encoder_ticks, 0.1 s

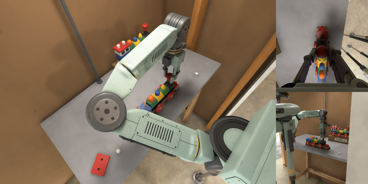R joints -38 112 69 120 60 96 1, 548 -182 148, 1 0 -100, -100 -1 -1, 34. Torso joints 612. Base. Camera 303 227 667, 46 -38 -81, -72 -69 -9
1620,3328,2828,3415,2732,3135,2063,34,612,0,0,2048

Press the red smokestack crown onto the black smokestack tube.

1620,3328,2828,3414,2732,3136,2062,46,612,0,0,2048
